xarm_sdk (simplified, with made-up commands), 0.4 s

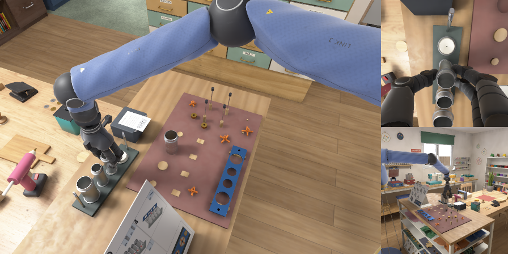R 921 19 99, 1 -2 -100, -96 -27 0, 25, tips 0 -24 176, 15 24 177, -15 24 177. Base. Camera 366 212 909, 41 -49 -77, -75 -66 2
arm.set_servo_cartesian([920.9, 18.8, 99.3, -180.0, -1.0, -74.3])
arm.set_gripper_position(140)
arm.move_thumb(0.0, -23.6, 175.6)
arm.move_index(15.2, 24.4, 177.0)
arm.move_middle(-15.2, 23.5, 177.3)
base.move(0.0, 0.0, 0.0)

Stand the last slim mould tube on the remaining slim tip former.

arm.set_servo_cartesian([920.5, 18.8, 94.8, -179.9, -0.9, -74.3])
arm.set_gripper_position(59)
arm.move_thumb(0.0, -7.4, 169.3)
arm.move_index(15.2, 11.7, 172.8)
arm.move_middle(-15.2, 9.5, 172.9)
